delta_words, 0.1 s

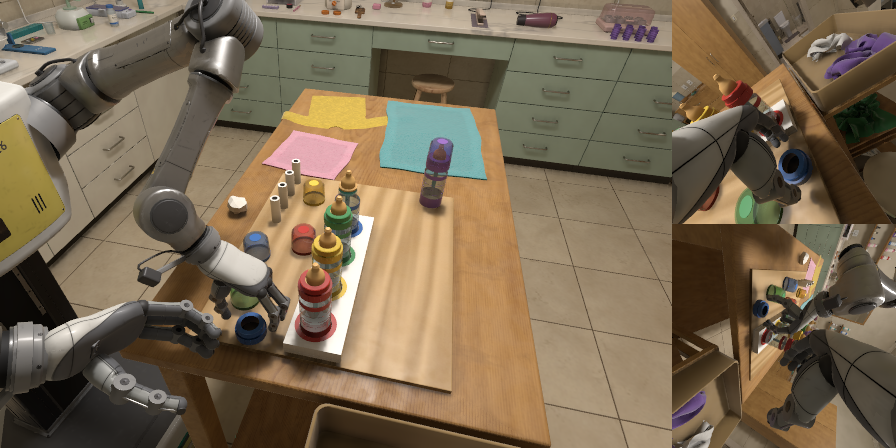R -160 450 262, 89 42 -19, 14 15 98, 68, tips 12 9 134, 25 93 135, 7 94 135, -11 96 132. L -135 588 447, 0 100 0, -99 0 11, 69, tips 12 -8 134, 26 -93 136, 7 -93 136, -11 -44 71. Base. Camera 1499, 1 64 77, 100 -2 0

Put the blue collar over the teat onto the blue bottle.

R right 0 tipaway 0 close 3t500501500i500499500m500499500r500495500 L down 16 away 1 tipaway 0 close 7t501496500i500504500m500505500r500500500 B500500500
